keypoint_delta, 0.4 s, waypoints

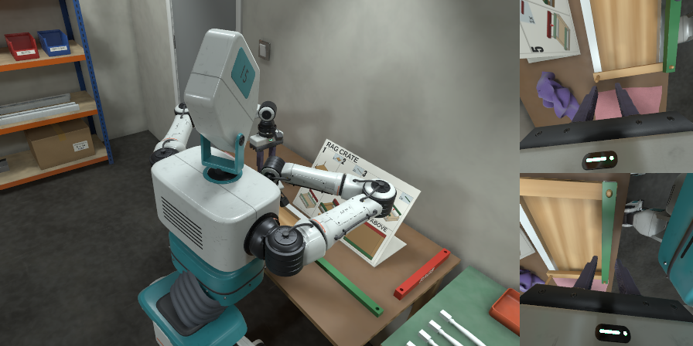R 5 819 966, -23 93 30, -85 -4 -53, 42. L 56 801 1210, 2 100 -2, -80 0 -60, 42. Base. Camera 941, 2 56 83, 100 -4 0

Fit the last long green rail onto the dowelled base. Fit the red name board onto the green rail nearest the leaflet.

R521442462527520436503505478 L556501386514498474521498480 B500500500
